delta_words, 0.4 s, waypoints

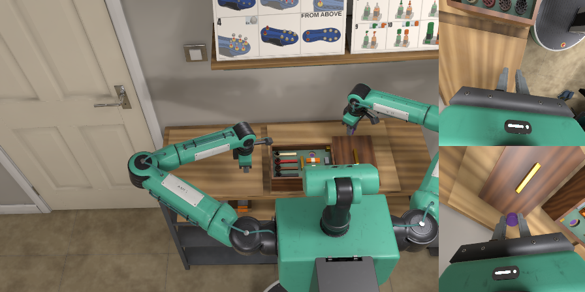R 411 1512 1170, 0 100 1, -68 1 -73, 26. L -28 1482 990, 0 100 0, -2 0 -100, 17. Base. Camera 1637, -7 80 59, 100 9 0

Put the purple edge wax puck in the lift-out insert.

R left 143 up 25 near 70 cw 28 close 10 L right 0
